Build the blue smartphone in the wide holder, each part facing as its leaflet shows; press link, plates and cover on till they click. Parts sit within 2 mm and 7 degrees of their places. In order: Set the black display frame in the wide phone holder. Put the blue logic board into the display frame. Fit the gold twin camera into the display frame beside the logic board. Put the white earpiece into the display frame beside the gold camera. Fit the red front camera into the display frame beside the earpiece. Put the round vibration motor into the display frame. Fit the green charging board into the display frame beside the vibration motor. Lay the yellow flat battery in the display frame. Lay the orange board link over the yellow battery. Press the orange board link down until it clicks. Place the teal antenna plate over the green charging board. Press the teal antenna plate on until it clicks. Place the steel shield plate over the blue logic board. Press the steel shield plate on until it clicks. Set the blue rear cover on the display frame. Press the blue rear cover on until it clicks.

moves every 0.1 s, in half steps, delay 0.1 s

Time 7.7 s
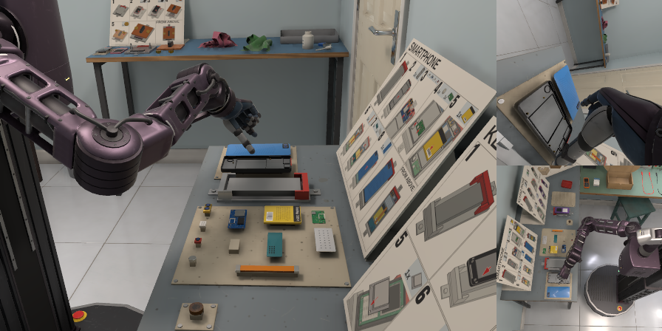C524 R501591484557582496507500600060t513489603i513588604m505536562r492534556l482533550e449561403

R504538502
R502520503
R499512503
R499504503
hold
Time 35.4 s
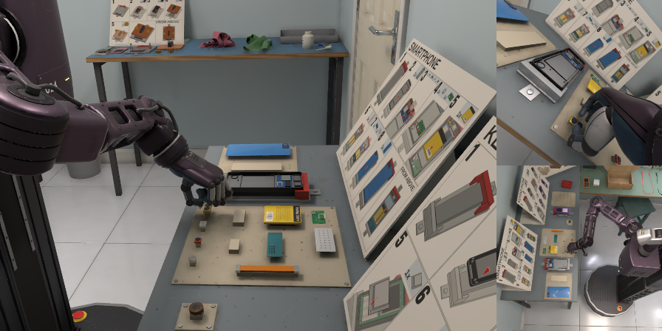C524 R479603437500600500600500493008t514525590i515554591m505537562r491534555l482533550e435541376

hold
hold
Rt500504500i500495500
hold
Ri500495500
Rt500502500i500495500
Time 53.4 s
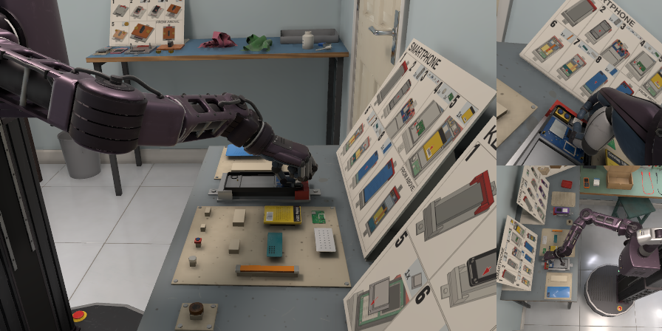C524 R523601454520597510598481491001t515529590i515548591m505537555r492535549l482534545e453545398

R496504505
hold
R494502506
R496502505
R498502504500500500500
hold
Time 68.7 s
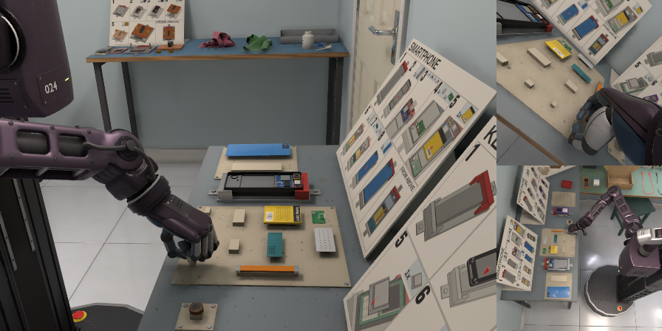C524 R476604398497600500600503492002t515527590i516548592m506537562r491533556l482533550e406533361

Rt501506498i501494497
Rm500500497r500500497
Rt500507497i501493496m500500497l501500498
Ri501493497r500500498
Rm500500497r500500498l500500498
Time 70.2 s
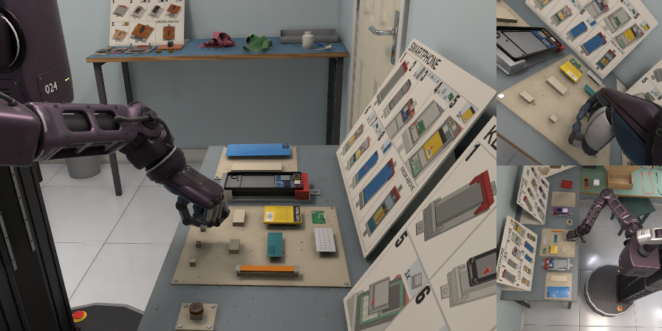C524 R480600416496600500600504492002t515528591i515547592m506538553r492534548l482534544e418534365

R516494573
R515494572
R515492572
R516492573r500501500
R515496574e562498548
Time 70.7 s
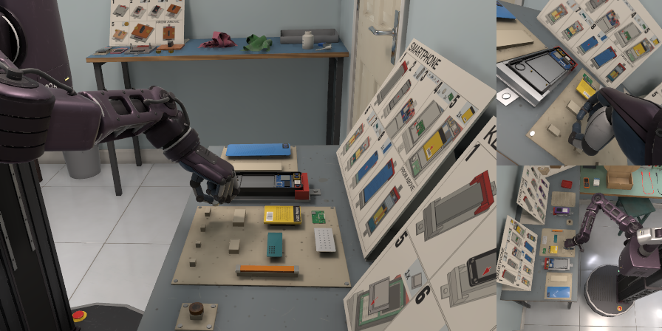C524 R484598433496600500600504492002t515528591i515547592m506538553r492535547l481535543e433536374

R515496574e564486556
R515498572e565472562
R515498572e564462567
R514498573e560456569
R515496572e557456576
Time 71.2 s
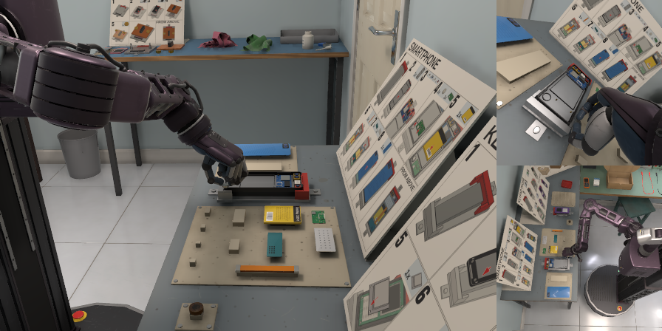C524 R488598450497600500600503492002t515528591i515547592m506538553r492536547l481535543e448533387

R515498572e550456580
R513502564e539466570
R511506551e527486551
R504510532e514504529
R503510517e507508517
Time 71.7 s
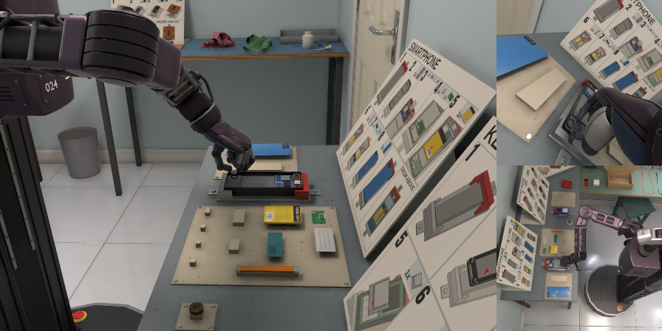C524 R491599464496600500600504492002t515528591i515547592m506538553r492536547l481535543e459524404

R498506505
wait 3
R499500503
hold
hold
R498500501501500502500
R498500501500500504500
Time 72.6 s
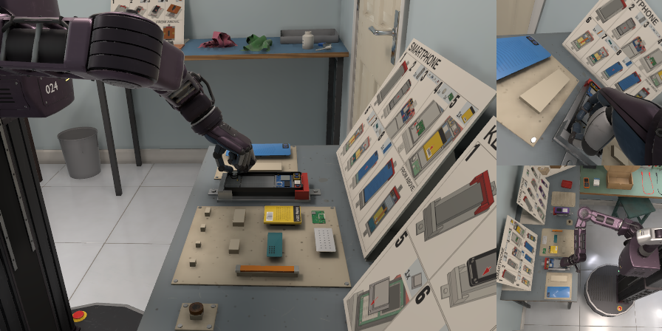C524 R492600465496600500600504492002t515528591i515547592m506538553r492536547l481535543e460525406

R498502501501500506500
R500502500501500506500
R500502500500500504500
R500502500498500505500
R498502501499500507500
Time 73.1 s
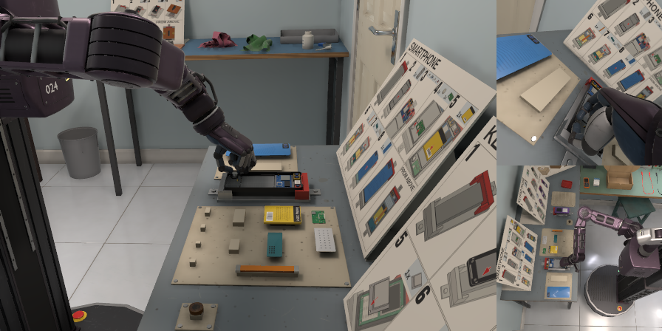C524 R491600465493600501599508492002t515528591i515547592m506538553r492536547l481535543e460525406

hold
R498500501501500506500
R498502501500500504500
R498502501499500507500
R498502501
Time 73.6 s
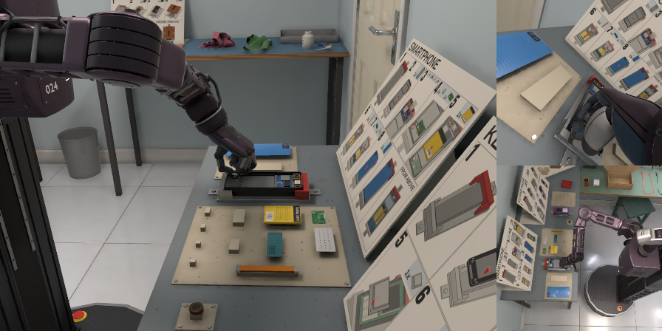C524 R491601465488599501599512493002t515528591i515547592m506538553r492536547l481535543e460525406

hold
hold
R500500500
hold
R503500501
hold
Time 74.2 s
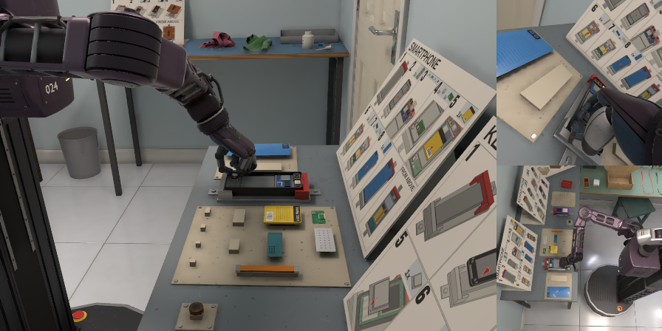C524 R491601465485599501599515493002t515528591i515547592m506538553r492536547l481535543e460525406

hold
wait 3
R498500501
hold
hold
Rt499506497i501495497
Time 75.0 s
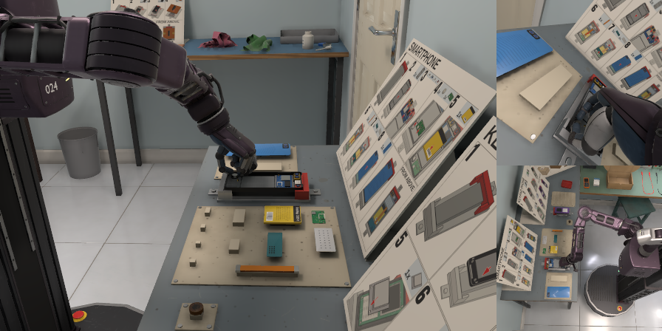C524 R491601465486599501599514493002t515527591i515547592m506538553r492536547l481535543e460525406

Rt500502499i501498499
Rt500499500i500501500
Rt500497500i499503500
R499500503t500496500i499504500
hold
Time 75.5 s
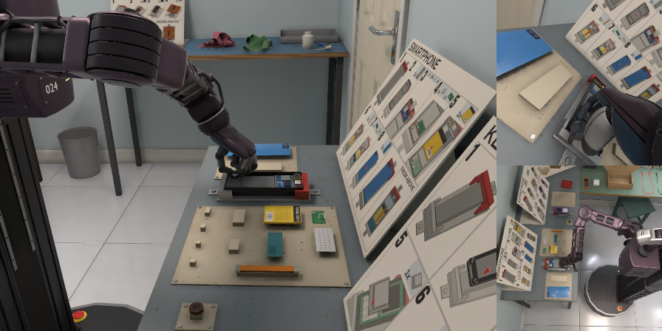C524 R492601464485599501599515493003t515527591i515548592m506538553r492536547l481535543e460525406

hold
Rt500497501i499503501
Ri499504501
hold
Rt500498501
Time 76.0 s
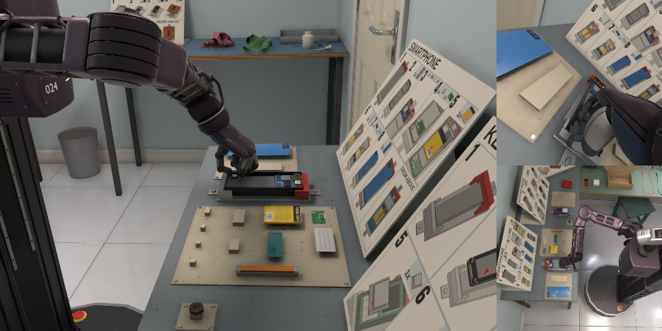C524 R492601465486599501599515493007t515524591i515550592m506538553r492536547l481535543e460525406

Rt500502500i500502500m499499509r500498508l501498507
R498500501t500502499i500499499
R498490501t500505498i501496498m500500505r500499504l500499504
R498480501t500506497i501493497m500500498r500500498l500500498
R499472503i501495498l501500498
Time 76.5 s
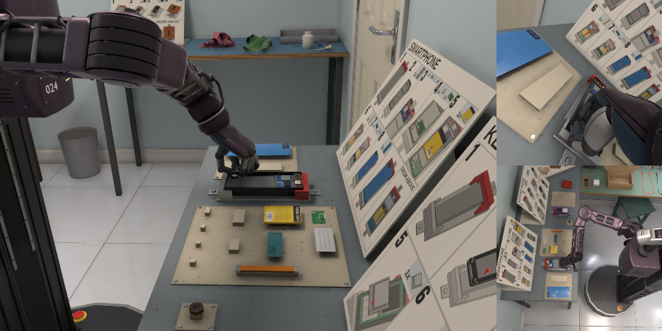C524 R491601464485599501599515493005t515526590i515551591m505536561r492534554l482533549e460525405

R499472503t500499501i499504502m500500502r500500502l500500501
Rm500501503r500500502
R499492503t500497502m500500502l500500502
Rm500500502r500500502
Rm500500501l500500501
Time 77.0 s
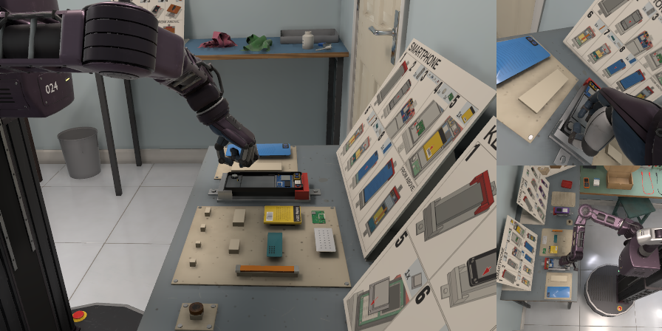C524 R492596464485599501599515492004t515527590i515552592m505537561r492534554l482533549e459522405

Rl500500501
hold
hold
R497492502
R497486502
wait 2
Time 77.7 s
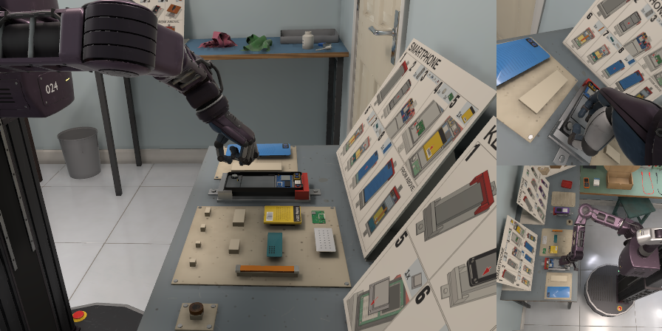C524 R491594465486599501599515493005t515527590i515552592m505537562r492534556l482533550e459521405

hold
B501500500
B510499500
B524498500
B536498501
B538498501
